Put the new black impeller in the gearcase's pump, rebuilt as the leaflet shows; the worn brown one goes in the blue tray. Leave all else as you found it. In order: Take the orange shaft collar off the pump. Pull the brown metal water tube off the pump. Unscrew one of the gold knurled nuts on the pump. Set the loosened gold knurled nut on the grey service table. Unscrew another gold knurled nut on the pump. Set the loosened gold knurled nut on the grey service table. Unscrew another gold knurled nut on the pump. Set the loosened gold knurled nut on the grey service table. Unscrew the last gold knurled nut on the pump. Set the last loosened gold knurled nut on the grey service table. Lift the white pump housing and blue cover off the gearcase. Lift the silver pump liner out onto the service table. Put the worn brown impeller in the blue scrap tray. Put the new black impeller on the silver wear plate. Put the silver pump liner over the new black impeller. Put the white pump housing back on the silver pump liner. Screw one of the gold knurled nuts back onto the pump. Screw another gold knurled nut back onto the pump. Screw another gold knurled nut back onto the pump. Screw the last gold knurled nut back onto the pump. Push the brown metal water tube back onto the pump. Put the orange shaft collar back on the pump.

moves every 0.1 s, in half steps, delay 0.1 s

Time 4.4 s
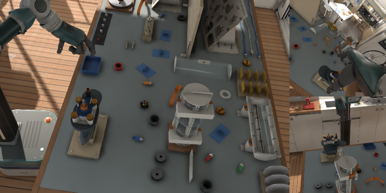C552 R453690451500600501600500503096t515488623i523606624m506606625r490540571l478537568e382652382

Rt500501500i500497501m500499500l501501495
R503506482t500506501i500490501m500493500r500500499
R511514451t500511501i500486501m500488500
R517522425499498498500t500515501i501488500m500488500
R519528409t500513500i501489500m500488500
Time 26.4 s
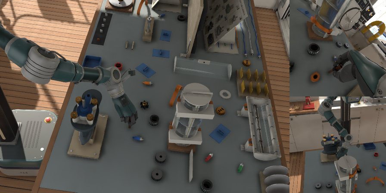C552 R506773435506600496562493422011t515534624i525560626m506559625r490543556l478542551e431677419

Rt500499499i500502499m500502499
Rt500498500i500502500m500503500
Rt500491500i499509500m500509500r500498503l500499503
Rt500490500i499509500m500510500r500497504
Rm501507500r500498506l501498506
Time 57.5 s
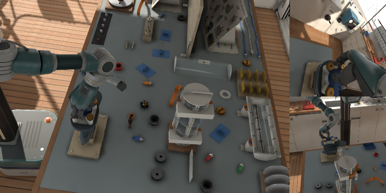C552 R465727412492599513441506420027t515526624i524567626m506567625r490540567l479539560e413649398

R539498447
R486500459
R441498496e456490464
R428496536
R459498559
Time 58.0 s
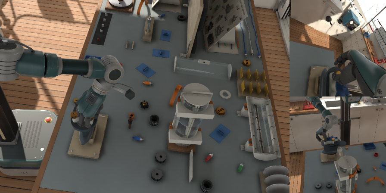C552 R469728404492599513441506420028t520525625i524567626m506567625r490540567l479539560e413649397

R503500553t493508499
R555498508t498503499
R571500462
R539500447t499500500
R487500458
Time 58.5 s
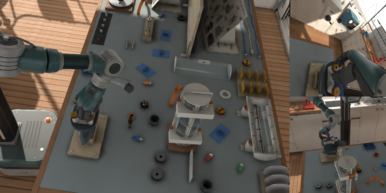C552 R472727408491599513440505420029t515527624i524570626m506572626r490540567l479539560e417650401

R441498496
R428496539
R460498561
R503500553t493509499
R553498507t498503499e547498539
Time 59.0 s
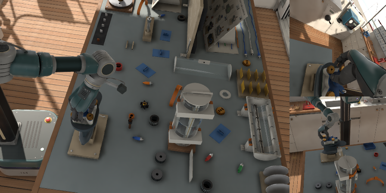C552 R464727410492599513441506420029t516524625i524567626m506567625r490540567l479539560e411649396

R571500460t500501500
R539498447
R486498459
R442498497
R428498533
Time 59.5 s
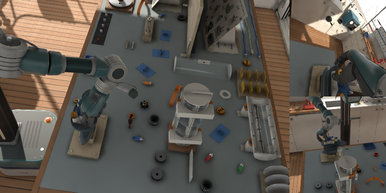C552 R472728404491599513441505420026t515527625i524567626m506568626r490540567l479539560e415650400

R446498536
R471500515t493509499
Rt497504499
Rt499501499
hold
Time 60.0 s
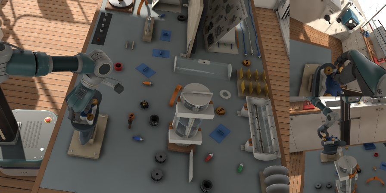C552 R462727408492599513441506420026t516527625i524567626m506567625r490540567l479539560e409649395

Rt500499500
R498498504
hold
R500498503
hold
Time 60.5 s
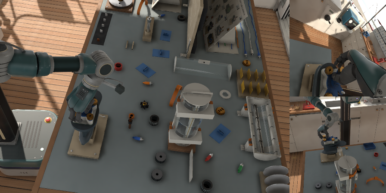C552 R463727408492599513441505420026t515526624i524567626m506567625r490540567l479539560e410649395

hold
hold
R509498526
R528498542
R556496510
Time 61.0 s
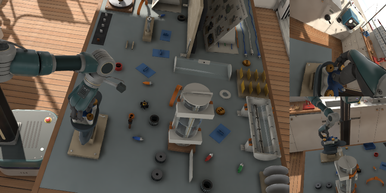C552 R465727411492599513441506420026t515527624i524567626m506567625r490540567l479539560e411649396

R568496462
R536498447
R487500458
R441500496e460490466
R428498536
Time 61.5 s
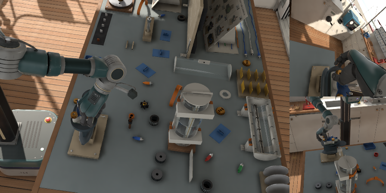C552 R471727403491599513441505420026t515526624i524567626m506567625r490540567l479539560e416650400

R460498558
R506498550t495507499
R555498508t499502500
R571500462t500501500
R538500449
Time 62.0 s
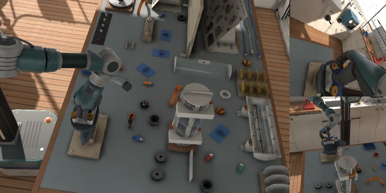C552 R470727409491599513440505420029t514526625i524572626m506569626r490540567l479539560e415649400

R484498461
R439498497
R428498536
R462498557
R509500550t497507499
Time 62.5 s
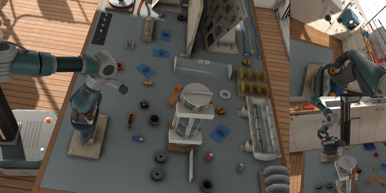C552 R464727408492599513441506420029t516523625i524567626m506567625r490540567l479539560e411649396

R555500508t500502500
R569500467497500500500
R530502477485500489500e513494512
R476506505476500481500
R461502513481500485500m500494499
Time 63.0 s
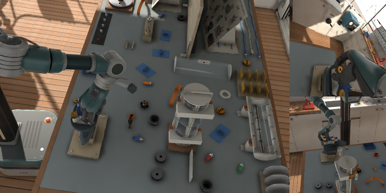C552 R473728407496600506441502420028t515527625i524567626m507572626r490540567l479539560e417649402

R480498507m500494499
Rm500498499
Rm500501500
hold
hold
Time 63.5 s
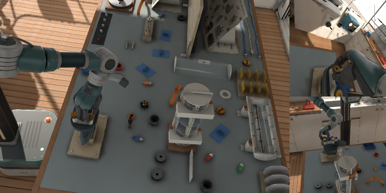C552 R470728408501600500441501420026t515527625i524567626m506567625r490540567l479539560e415648399

R493498501
R494498500498500501500
hold
hold
hold
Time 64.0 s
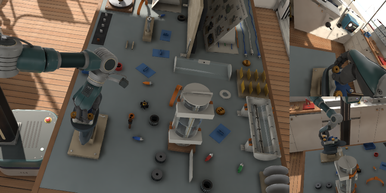C552 R469728408500600500441500420026t515527625i524567626m506567625r490540567l479539560e414648399

Rt500506500i500494500m500495500
R496498501
Rt500506500i500494500m500494500
Rt500504499i499497499m500499499
Rt501511496i499495498m500496498r500500498l500500499
Rt502518494i499492497m499494497r500500497l500500497
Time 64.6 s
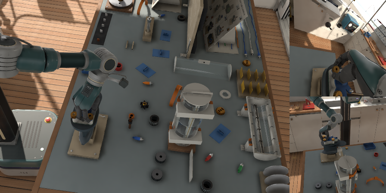C552 R469728408500600500441500420020t515529625i524563626m507563626r490540566l479539560e414648399

R497498503t502520493i499491497m499492497
R497494503r500500497l501500497
R497490503t502519494i498491497r500500497
R497486503r500500497l501501498
R497486503r500500497l500500498
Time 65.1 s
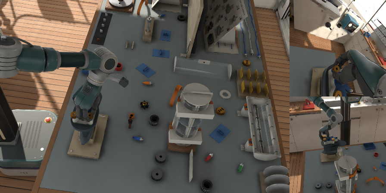C552 R469727408500600500441500419017t515531624i524563626m506563625r491540562l479540556e414648399

hold
Ri498490497r500500497l500500498
hold
hold
Rr499501499l500501498
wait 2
R498498504t501518495r500501499l500501499
hold
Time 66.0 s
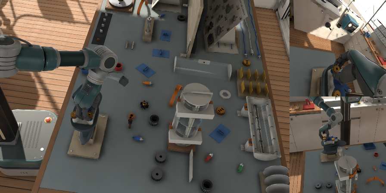C552 R469726408500600500441500420017t515531624i524563626m506563625r490541557l478541551e414647399

hold
Rr500502499
R497494503
R497468503500498500500
R498436504500496500500
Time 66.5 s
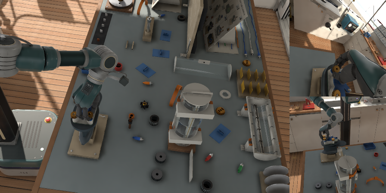C552 R469726408500600500441500419017t515531625i524563626m506563625r490543556l478542551e414647399

R500416516500490500500
R503416534500486500500
R513456563500484500500
R521508591500484500500
R524536601500486500500e556500552
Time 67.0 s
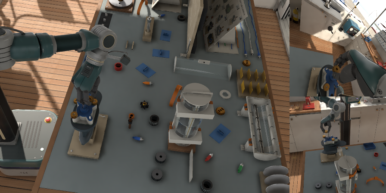C552 R470709415500600500449500414017t515531625i524563626m506563625r490543556l478542551e413641400

R523542602500488500500
R521540601499488498500
R520542599500486500500
R520542599502486499500
R521542601502488499500
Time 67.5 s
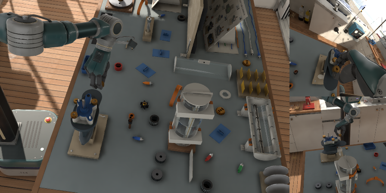C552 R477720442500600499460499408017t515531625i524563626m506563625r490543556l478542551e429643416

R523542599500488500500
R521546598500486500500
R518560585500484497500
R515576569500484497500
R510592545500484500500
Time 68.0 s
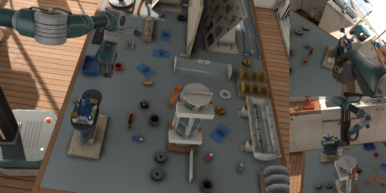C552 R483734468500600500472500404017t514531625i524563626m506563625r490543556l478542551e440652437

R503602524500486500500
R499606508502486499500e506558532
R498606501500486497500
R500604500499486498500
R498602501500488500500
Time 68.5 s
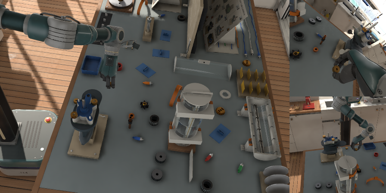C552 R484761475500600500485500401017t514531625i524563626m506563625r490543556l478542551e443668448

R498584501500490500500e488574516
R498560501e484566506
R497540500e487548506
R497524503e490532504
R498512501e494518502
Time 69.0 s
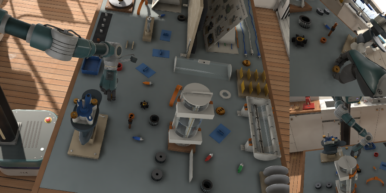C552 R484782475499600500491500400017t514531625i524563626m506563625r490543556l478542551e440685452

hold
R498498501
hold
Rt501515496i499492498m500494498
Rt500506499i499497499m500498499
Rt500499500i500501500m500501500
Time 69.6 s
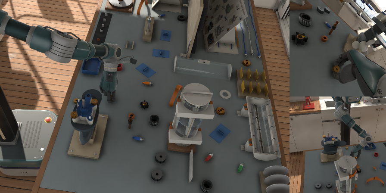C552 R484784475500600500491500400017t514531625i524563626m506563625r490543556l478542551e440687453

Rt500499500m500501500
Rt500499500i500502500m500502500
Rt500498500i500502500m500502500
Rt500495500i500505500m500505500r500500501l500500501
Rt501493500i500506500m500506500r500498504l500498504
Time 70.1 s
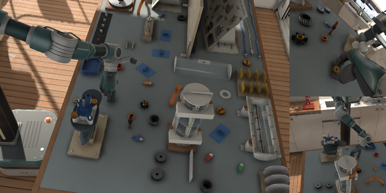C552 R484784475500600500491500400023t514528625i524566626m506566626r490543556l478542551e440687453

Rr500499504l501497504
Rt501498500r500498506l500499504
Rl500500502
Rm501500500r500500504l500500502
Rr500500502
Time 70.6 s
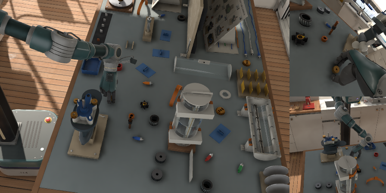C552 R484784475500600500491500400035t515522625i524571626m506571626r490540562l478540556e440687453

Rr500500502l500500502
Rr500500502
Rr500500502l501500502
R498496501
R498472501
R497442500500498500500l500500501
R493416492500488500500
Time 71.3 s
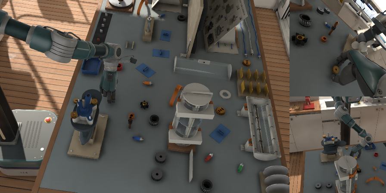C552 R484782475500600500491500400035t515522625i524571626m507571626r490540566l479539559e440685451

R490402485501476502500
R489396478500466503500
R489396475500462506500
R489398472500460506500
R489398472498458504500
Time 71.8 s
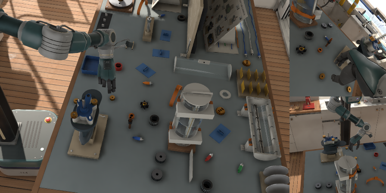C552 R483756470499600500515501401035t515522625i524571626m507571626r490540566l479539560e440666435

R488398474498458504500
R488398471500458506500
R485408455500454506500
R479422436498452504500
R472448419498452504500
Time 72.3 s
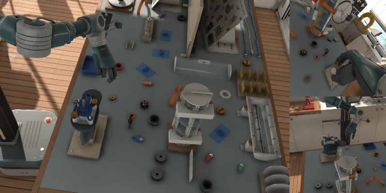C552 R480729460496600499554501416035t515522625i524571626m507571626r490540566l479539560e429647416

R470474407498454504500
R469492403498456504500e389526403
R470500404498458504500e381536412
R473514420498466504500
R480524443498474501500
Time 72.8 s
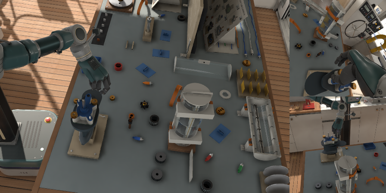C552 R473721434494600496584503446035t515522625i524572626m507571626r490540566l479539560e402648390

R489530472e459532477
R495530491500496500500
R498520501
hold
hold
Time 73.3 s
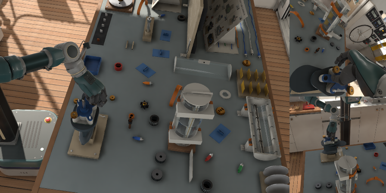C552 R471728426494600495590503457035t515522625i524572626m507571626r490540566l479539560e393654385

hold
R505496512494500505500t500504500i500496500m500497500
R516494521488500510500t500506498i500497499m500498499
R529496518489500509500t500511498i499494499m499495499r500500498l500500499
R528498499t500501500i500499500m500498500r499500500l500499500
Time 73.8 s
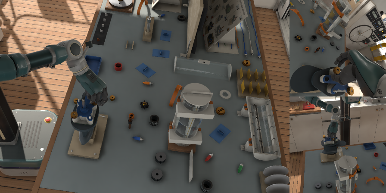C552 R472728428491599491590505457029t515525625i524569626m507569625r490540566l479539560e398652388

R500498463
R466498437r500500501l500500501
R442500455t494498500
R438504490t487498501
R481502543t489503499
